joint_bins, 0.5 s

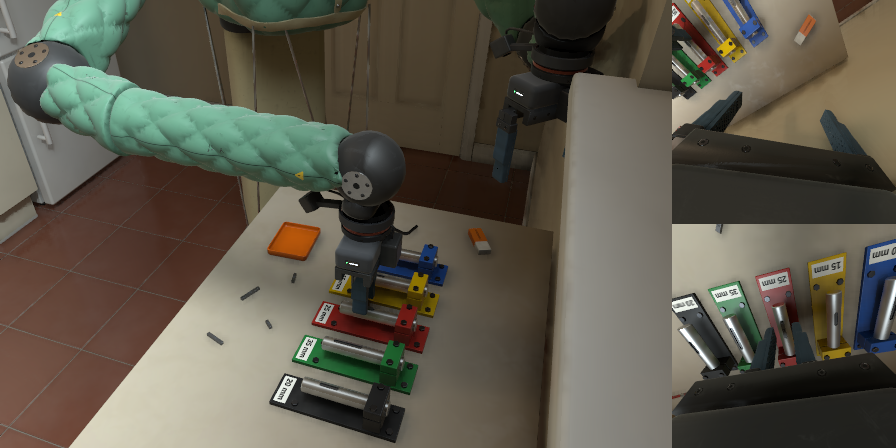R joints 61 39 -69 86 67 -90 -2, 861 -241 856, 0 0 -100, -71 70 0, 24. L joints 59 11 -45 81 49 -116 47, 887 1 1027, 0 0 -100, 0 100 0, 110. Torso joints 746. Camera 1365 -520 1404, -73 34 -59, 43 90 0

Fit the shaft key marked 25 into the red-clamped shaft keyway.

138 131 136 137 136 111 132 55 128 128 128 128 128 128 128 255 128
